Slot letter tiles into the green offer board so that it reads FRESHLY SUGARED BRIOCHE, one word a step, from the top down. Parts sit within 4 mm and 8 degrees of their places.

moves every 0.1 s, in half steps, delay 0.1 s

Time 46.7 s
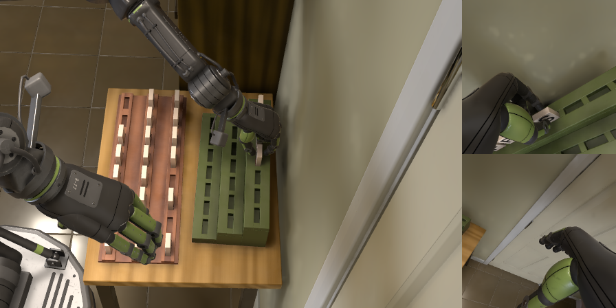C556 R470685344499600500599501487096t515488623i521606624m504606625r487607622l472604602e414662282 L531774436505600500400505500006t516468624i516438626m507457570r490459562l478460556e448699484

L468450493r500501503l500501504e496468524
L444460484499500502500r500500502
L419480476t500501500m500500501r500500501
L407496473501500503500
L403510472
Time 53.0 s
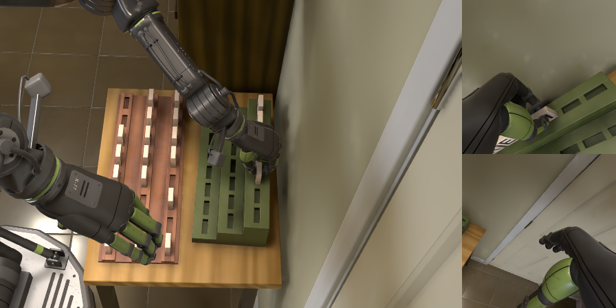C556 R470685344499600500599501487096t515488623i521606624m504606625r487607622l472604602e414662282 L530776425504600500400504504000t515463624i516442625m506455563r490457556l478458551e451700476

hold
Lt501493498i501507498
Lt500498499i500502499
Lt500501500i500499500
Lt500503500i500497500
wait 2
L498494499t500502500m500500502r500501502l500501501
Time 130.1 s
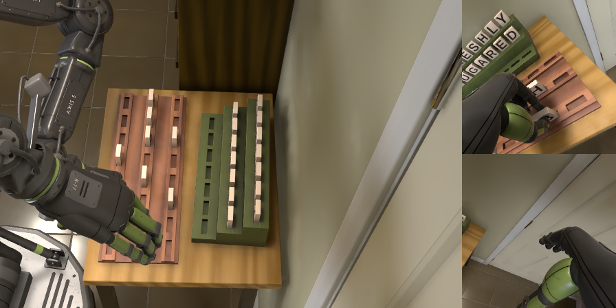C556 R470685344499600500599501487096t515488623i521606624m504606625r487607622l472604602e414662282 L453794405501600500400501501001t515465624i516442626m506457575r490460566l478461559e439723479

L499472502t501494498i501507497m500500497r500500498l501500499
L502448505t501491497i502510496r500500497l501500497e513474506
L510430513m500500497r500500497e517460516
L524426530m500500497r500500497l501500497e510450537
L537430551m500500497r500500497e500444556
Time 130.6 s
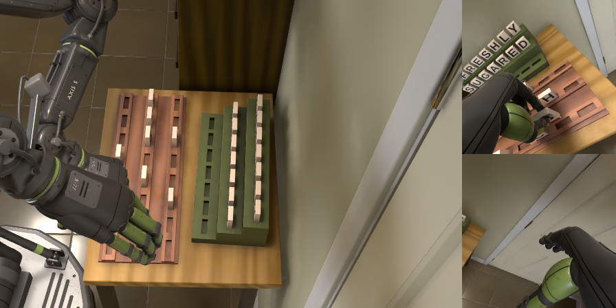C556 R470685344499600500599501487096t515488623i521606624m504606625r487607622l472604602e414662282 L456780409501600500400501501000t515465624i517444625m506456571r490460562l479461556e442715484

L550444567501500498500m500500497r500500497l500500498e488440569
L556462576m500500497r500500497l500500498e475446572
L559478580e467452571
L561490581499500497500m500500497r500499498l500499498e462462564
L561498581e462466553
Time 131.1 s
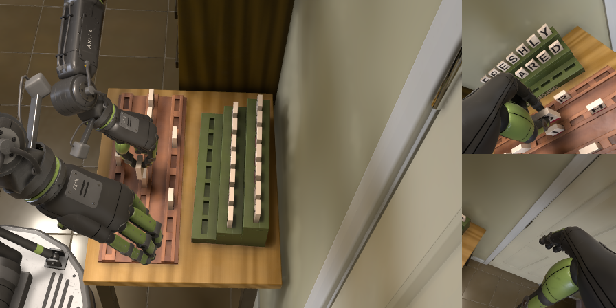C556 R470685344499600500599501487096t515488623i521606624m504606625r487607622l472604602e414662282 L472771429502600500400502501000t515465624i517444625m506456566r490460558l479460553e435701503

L561504581t501491497m500500497r500499498l500499498e465468546
L561510581
L559516580501500498500
L559520580500500496500m500499499r499499499l500499499
L557524579
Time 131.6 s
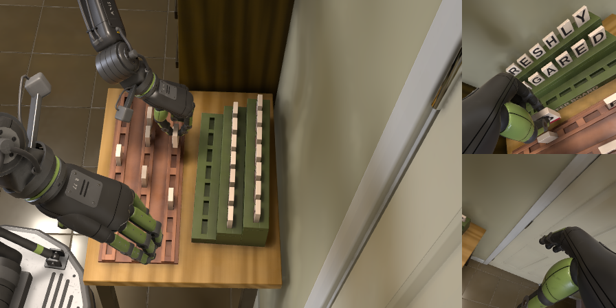C556 R470685344499600500599501487096t515488623i521606624m504606625r487607622l472604602e414662282 L490775451503600500400503501000t515465624i517444625m506456563r490459556l478459551e427695512

L558530577
L555534574r500498500e503500497
L547534564501498498500e507502494
L536530548e511508490
L521530531501500498500
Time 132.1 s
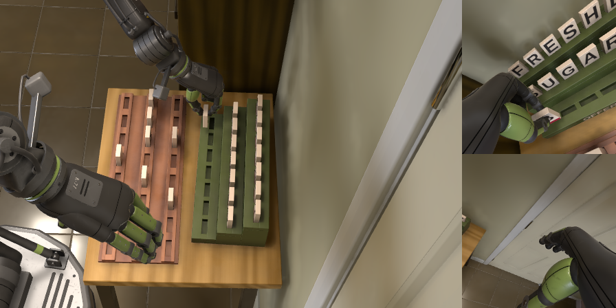C556 R470685344499600500599501487096t515488623i521606624m504606625r487607622l472604602e414662282 L504784469504600500400504500000t515465624i517444625m506455563r490457556l478458551e427696512

L513524516
L506512507
hold
hold
L496498498
hold
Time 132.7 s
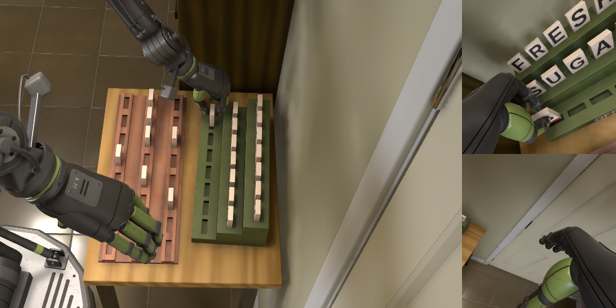C556 R470685344499600500599501487096t515488623i521606624m504606625r487607622l472604602e414662282 L506788472505600500400505500000t515465624i517444625m506455563r490457556l478458551e428698511

L499500497499500502500
L499502497500500504500
L499506497500500504500
L498508499
L498508499
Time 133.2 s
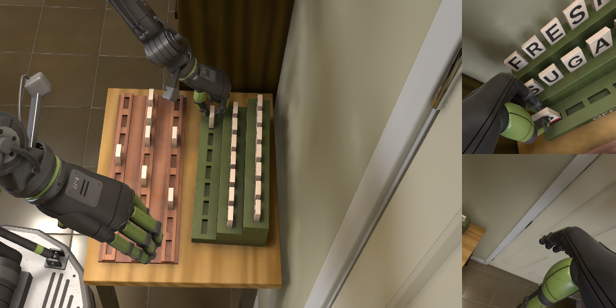C556 R470685344499600500599501487096t515488623i521606624m504606625r487607622l472604602e414662282 L506790472502600500400502501000t515465624i517444625m506455563r490457556l478458551e429698510

L498508499
L498508499
L498508499
L498506499
L498502499
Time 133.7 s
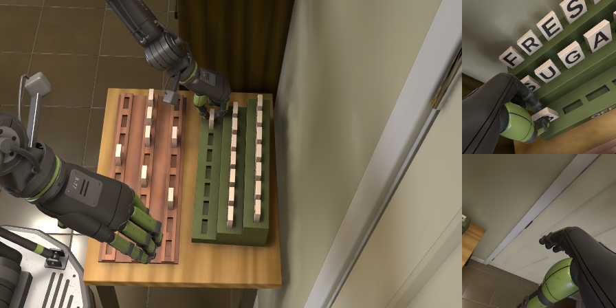C556 R470685344499600500599501487096t515488623i521606624m504606625r487607622l472604602e414662282 L506793472502600500400502500000t515465624i517444625m506455563r490457556l478458551e429700509

hold
hold
Lt501495499i500505499
L498498499t500499500i500501500
Lt500502500i500499500
Lt500502500i500498500
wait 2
Li500499500
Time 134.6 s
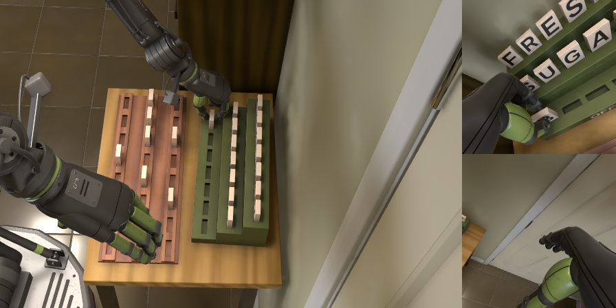C556 R470685344499600500599501487096t515488623i521606624m504606625r487607622l472604602e414662282 L506793472502600500400502500003t515467624i516442625m506455563r490457556l478458551e429700509

hold
L498492499t500499500
L496478498
L493462491t500504500i499493500m500500502r500501502l500501501
L488452473t500506500m500503504r500502506l501502505
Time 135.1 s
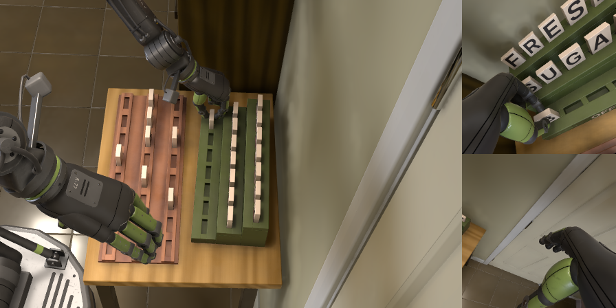C556 R470685344499600500599501487096t515488623i521606624m504606625r487607622l472604602e414662282 L505789471502600500400502500005t515467624i516440625m506455563r490457557l478459551e428698510

L479452452m500500505r500501504l500501504
L470462428i499498500m500500504r500503504l501502504e511490494
L465474413m500500502r500502504l500501504
L463484408501500503500m500499504r500501505l501501504
L461492407r500500502
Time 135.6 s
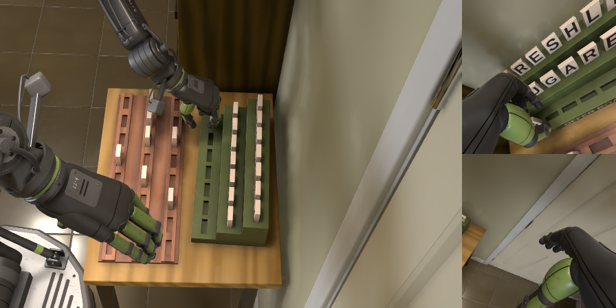C556 R470685344499600500599501487096t515488623i521606624m504606625r487607622l472604602e414662282 L498780452502600500400502500012t515472624i515434625m507456569r490460564l479461558e431697508

L462496405m500499503r500500502e535518459
L461502407m500500502r500500501
L463508408
L464516413m500500502
L470520428e527528446
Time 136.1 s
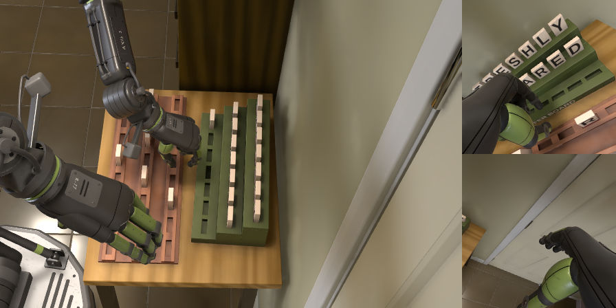C556 R470685344499600500599501487096t515488623i521606624m504606625r487607622l472604602e414662282 L488782427501600500400501500012t515472624i515434625m507456573r490460566l479461559e440704495

L477522447m500501501
L486524468
L490522483
hold
hold
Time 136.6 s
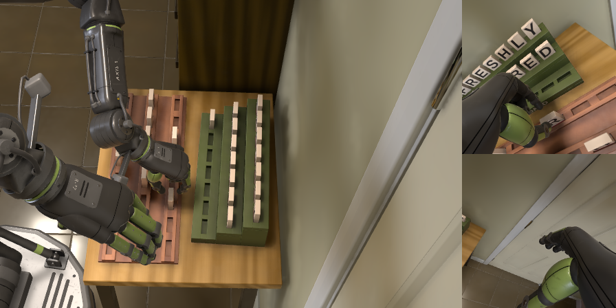C556 R470685344499600500599501487096t515488623i521606624m504606625r487607622l472604602e414662282 L484788418501600500400501500012t515472624i515434625m507457574r490460566l479461559e442709488

hold
hold
L499506502501502503500
L499514502t500501500
L496520500t500496499i500504499r500500499
L497522501t500496500i500504500r500499500
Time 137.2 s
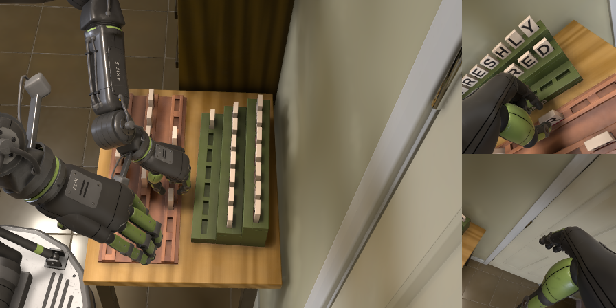C556 R470685344499600500599501487096t515488623i521606624m504606625r487607622l472604602e414662282 L484790418500600501400500501012t515473624i515434625m507457574r490460566l479461559e442710488

L497518501i500504500
L498512499t500498501i500503501
Lt500497500i501504500
L499500502t500497500i501505500
Lt500496500i501506500
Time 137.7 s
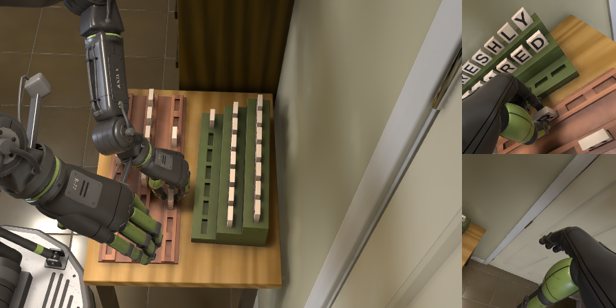C556 R470685344499600500599501487096t515488623i521606624m504606625r487607622l472604602e414662282 L484794418500600501400500501002t515467624i516442626m507457574r490459566l479461559e442712487

L497496501i500505500
L498484499t500499500i500502499
L501472503t500495498i501506497m500500499r500500499
L507458518t501490496i502509496m500500497r500500497l500500498e502470520
L516450538l501500497e498460534
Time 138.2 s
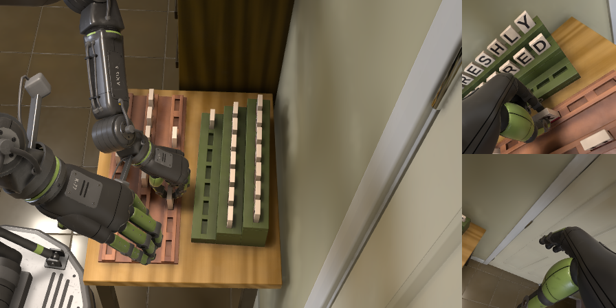C556 R470685344499600500599501487096t515488623i521606624m504606625r487607622l472604602e414662282 L484790419500600501400500501001t515466624i516444625m507457573r490459566l479461559e442709489

L530454561499500497500i501509497m500500497r500500497e487460546
L538466579m500500497r500500497l501499497e477462553
L543478588499500497500m500500497
L542490590499500497500m500500497r500500497l500500498
L544498591500498496500m500500497l500500498
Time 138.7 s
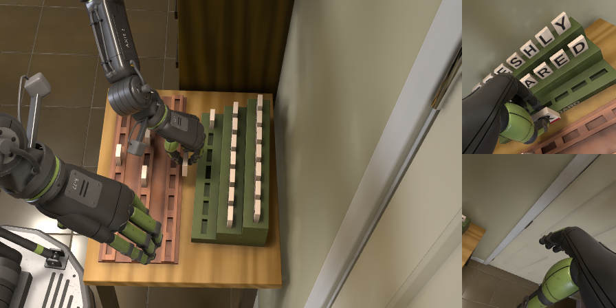C556 R470685344499600500599501487096t515488623i521606624m504606625r487607622l472604602e414662282 L494782438502600500400502501000t515465623i516444625m507457568r490459561l480460555e435700503

L543506588m500500497r500500497l500500498
L535514576502500496500e487490516
L527520559m500500497r499499498l500499499
L517524538
L508524521
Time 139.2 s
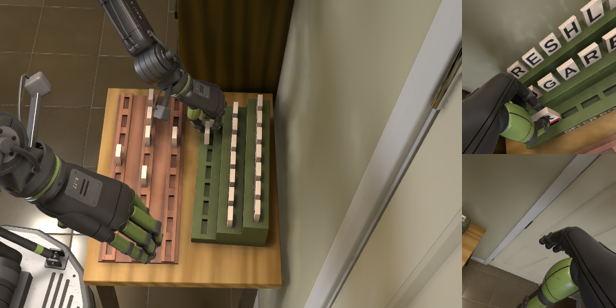C556 R470685344499600500599501487096t515488623i521606624m504606625r487607622l472604602e414662282 L505785459504600500400504501000t515465623i516444625m507456564r490459557l479460552e432698507

L503512508m500499499r500499499l500499499
hold
L496498498
Lr500499499l500499500
L498498499
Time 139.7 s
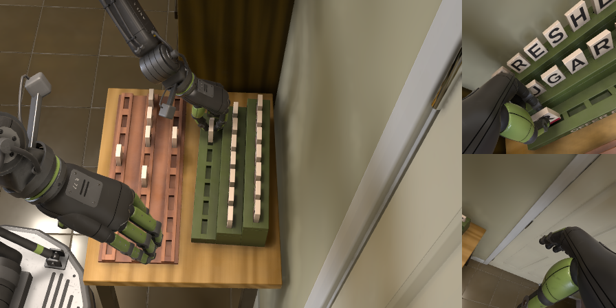C556 R470685344499600500599501487096t515488623i521606624m504606625r487607622l472604602e414662282 L505788460504600500400504501000t515465623i516444625m507455563r490458556l478459551e432699507

L498500499500502500500
L499504497499506502500
L499506497
L499506497
L498510499
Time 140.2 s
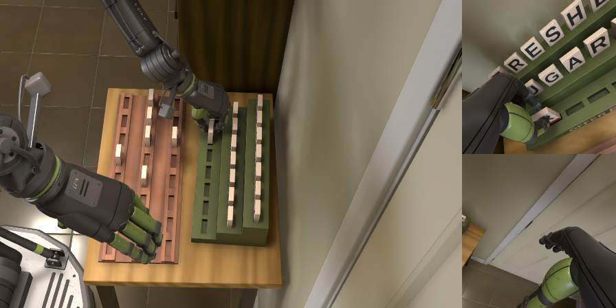C556 R470685344499600500599501487096t515488623i521606624m504606625r487607622l472604602e414661282 L505790460503600500400503503000t515465623i516444625m507455563r490457556l478458551e432700506

L498510499
L498508499
L498508499
L498508499
hold
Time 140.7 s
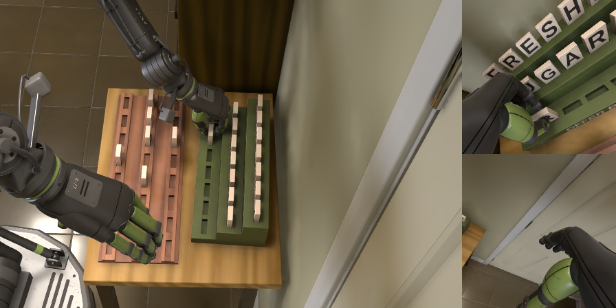C556 R470685344499600500599501487096t515488623i521606624m504606625r487607622l472604602e414662282 L505793460503600500400503503000t515465623i516444625m507455563r490457556l478458551e432702505

hold
hold
Lt500496499i501505499
Lt500501500i500501500
Lt500502500i500498500
Lt500502500
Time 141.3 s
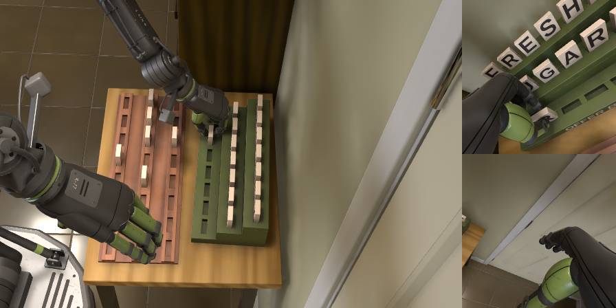C556 R470685344499600500599501487096t515488623i521606624m504606625r487607622l472604602e414662282 L506793460503600500400503503002t515467624i516443626m507455563r490457556l478458551e432702505

hold
hold
L497490501i499499500
L496476500
L488460493t500504500i499492500m500500502r500502502l500501501
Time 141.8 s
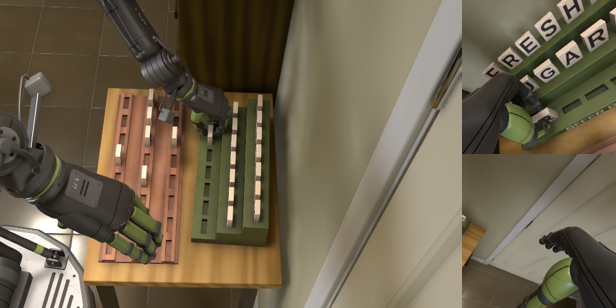C556 R470685344499600500599501487096t515488623i521606624m504606625r487607622l472604602e414662282 L505791460503600500400503503004t515468624i516442625m507455563r490457556l478458551e432701506

L474450480m500501507r500502506l501502505
L456450466t500504501m499500505r500500505l500501503e494476515
L438460452499498502500m499500503r500500503l501501505
L427476442i500499500m500502504r500500502l500501504
L422488438501498503500m500502504r500500502
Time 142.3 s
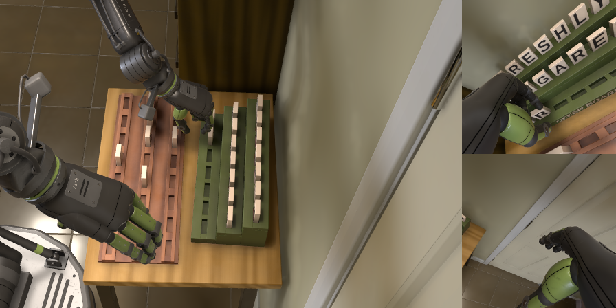C556 R470685344499600500599501487096t515488623i521606624m504606625r487607622l472604602e414662282 L492780450503600500400503502012t515473625i515434625m506457569r490459562l479460557e429697510

L420498437m500501504r500500502
L420506437501498503500r500500502l501500501
L429514443r500500502e515528476
L442520453499500502500m500499501e515526476
L457526468499500502500r500501501
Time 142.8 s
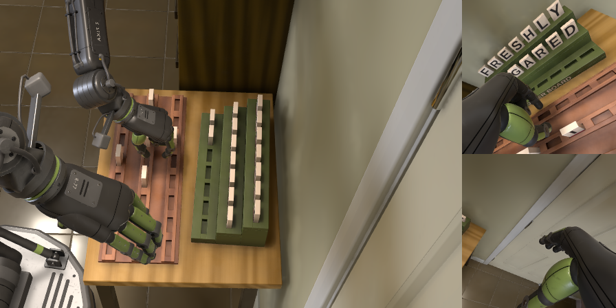C556 R470685344499600500599501487096t515488623i521606624m504606625r487607622l472604602e414662282 L473783435502600500400502501012t515473625i515433625m506458573r490459565l479461559e432704505

L473528482m500499501r500501501
L486520492
L494508498
hold
hold
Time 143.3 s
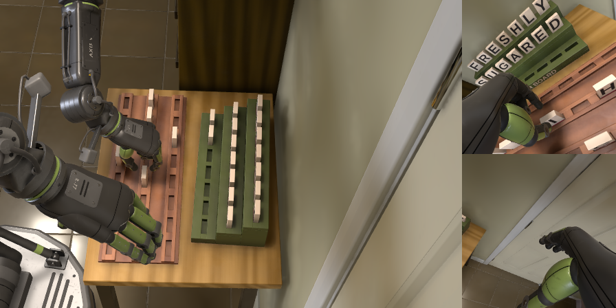C556 R470685344499600500599501487096t515488623i521606624m504606625r487607622l472604602e414662282 L469788432501600500400501501012t515473625i515433625m506457574r490460566l479461559e432708502

L498506499
L498514499t500498500i500501500
L497522501t500494499i500505499m500500499r500500499
L499524502t500495500i500505500m500499500r499500500
L497518501t500495500i500504500m500500501
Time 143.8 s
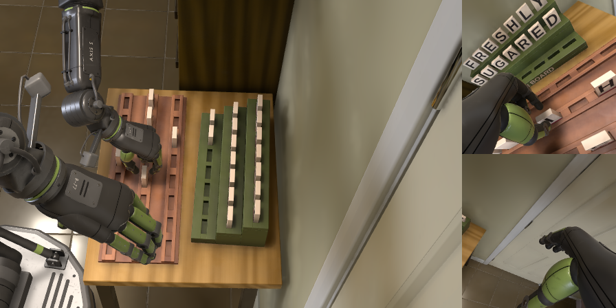C556 R470685344499600500599501487096t515488623i521606624m504606625r487607622l472604602e414662282 L469792432501600500400501501006t515468624i515437625m507457573r490460565l479461559e432710501

L498512499t500497500i500504500r500500501
L498504499499500502500t500496500i501505500
Lt500496500
L500498500t500496500i501504500
L500496500t500498499i500503499m500500499
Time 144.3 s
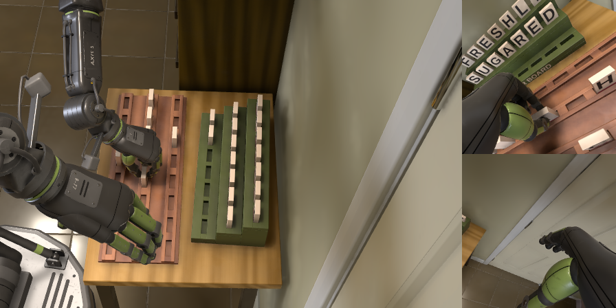C556 R470685344499600500599501487096t515488623i521606624m504606625r487607622l472604602e414662282 L469794432500600500400500501000t515464625i516441626m507457575r490460566l479461559e432711501

L498486499t501494497i501507497m500500498r500499498l500500499
L500472500t501490496i501510496m500500497r500500497l500500497e505484504
L513458506501500498500i501508497m500500497r500500497e507472509
L529452514m500500497r500500497l501500497
L548456525m500500497r500500497
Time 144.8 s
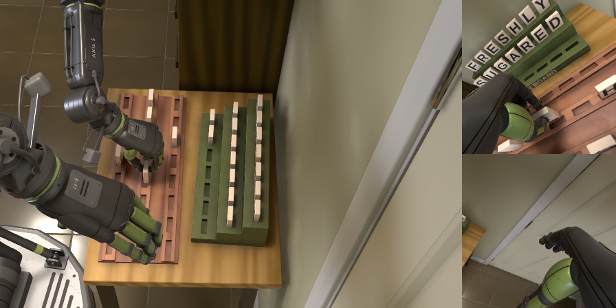C556 R470685344499600500599501487096t515488623i521606624m504606625r487607622l472604602e414662282 L472786433501600500400501501000t515464624i516443625m507457571r490460563l479461556e432706503

L566464533501500498500m500500497r500500497l501499498
L576478537500500496500m500500497r500500497l500500498
L577490538e506480502
L577498538499500497500m500500497r500499497l500500498e511484496
L576506537500500496500e513492490
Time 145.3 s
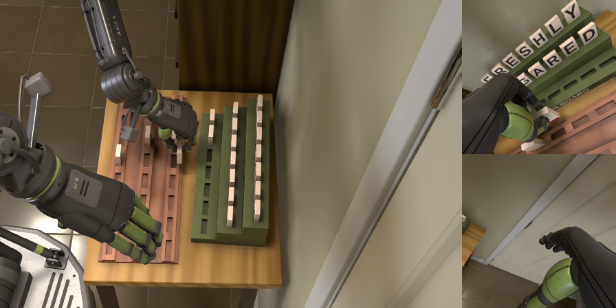C556 R470685344499600500599501487096t515488623i521606624m504606625r487607622l472604602e414662282 L493782443503600500400503501000t515464624i516443625m507456567r490460559l479460553e433699505

L563516531m500500497
L549520523m500499498r499499499l500499499
L529524514501500498500
L514522508
L504512502m500499499r500499499l500499499
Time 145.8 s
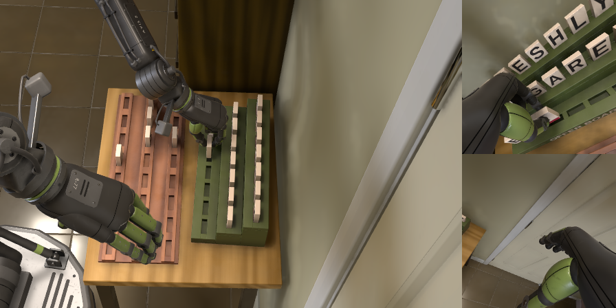C556 R470685344499600500599501487096t515488623i521606624m504606625r487607622l472604602e414662282 L505788449504600500400504501000t515464624i516443625m507455564r490458557l478459551e436701502

hold
hold
hold
L497500501498502499500
L496502500497504501500
L496504500499504502500
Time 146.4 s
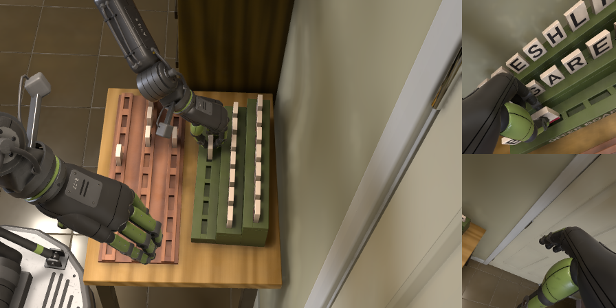C556 R470685344499600500599501487096t515488623i521606624m504606625r487607622l472604602e414662282 L505789449504600499400504502000t515464624i516443625m507454563r490458556l478458551e435702502

L498506499
L498508499
L498508499
L498508499
L498510499
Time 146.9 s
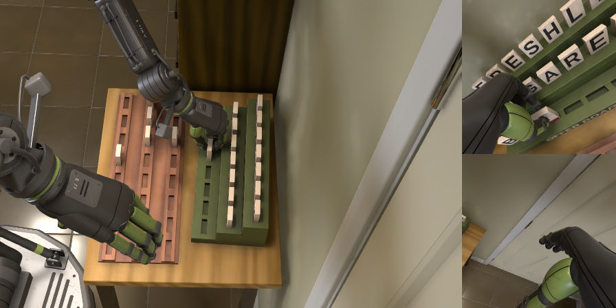C556 R470685344499600500599501487096t515488623i521606624m504606625r487607622l472604602e414662282 L505791449503600499400503503000t515464624i516443625m507454563r490458556l478458551e436703501

L498508499
L498504499
hold
hold
Lt501493498i501507498r500499500
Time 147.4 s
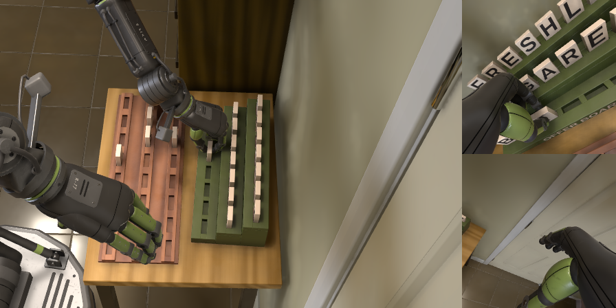C556 R470685344499600500599501487096t515488623i521606624m504606625r487607622l472604602e414662282 L505793449503600499400504503001t515464624i516442625m507454563r490457556l478458551e436704500

Lt500497499i500503499
Lt500501500i500499500r500501500
Lt500503500i500497500r500501500
Li500498500
hold
L500496500
L497484501
L495468502t500504500i499494500m500500501
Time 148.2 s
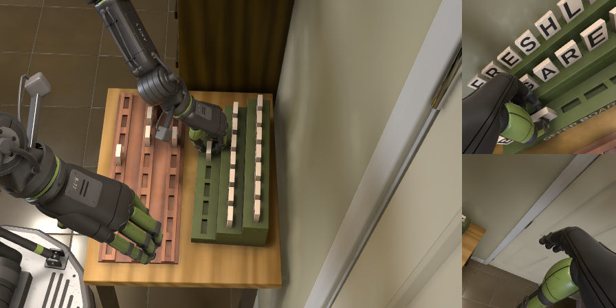C556 R470685344499600500599501487096t515488623i521606624m504606625r487607622l472604602e414662282 L504793449503600499400503503004t515466624i516441625m507454563r490458556l478458551e436704501

L483454508t500505500i499494500m500499503r500502503l500501501
L468450519t500505500m500502506r500501506l501502505e481464533
L449456533499500502500m500504506r500501505l500501504e465464546
L433468545m499501506l501501506e449472552
L424480550501498503500m499500505r500500502
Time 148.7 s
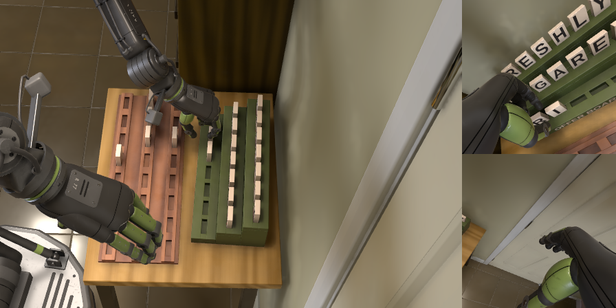C556 R470685344499600500599501487096t515488623i521606624m504606625r487607622l472604602e414662282 L496782454503600499400503503011t515472624i515434625m507457569r490460561l478460555e427696512

L421490551501498503500t500501501r500500502l501501504
L422502549501498503500m500500502r500500502l500500502
L424510550501498503500r500500502l500500501
L434518543r500500502
L448522534
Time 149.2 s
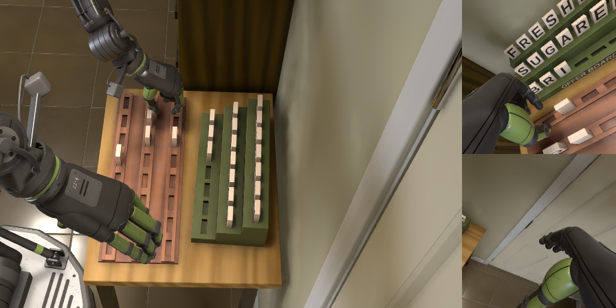C556 R470685344499600500599501487096t515488623i521606624m504606625r487607622l472604602e414662282 L476782469501600500400501501012t515473625i515434625m506457573r490460565l479461559e411692522

L467524521499500502500r500500501
L480524511
L490516502
hold
L498498499
